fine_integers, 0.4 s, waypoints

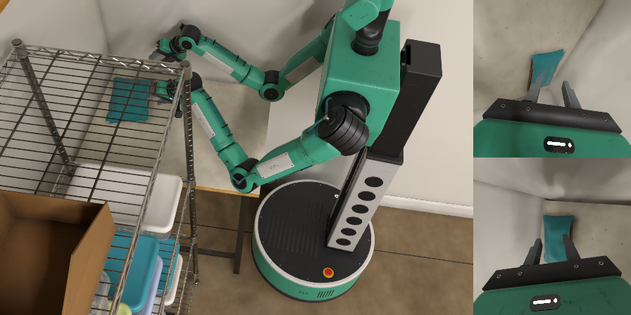R 787 -197 166, 69 -6 -72, -69 -36 -63, 43. L 728 11 161, 70 -14 -70, 70 34 63, 43. Base. Camera 228 1130 1416, 9 -59 -80, -97 -22 5
78660,-19713,16606,-21390,14954,-9079,4271,72844,1094,16149,14244,19143,4359,4261,0,0,0

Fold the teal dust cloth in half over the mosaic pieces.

done
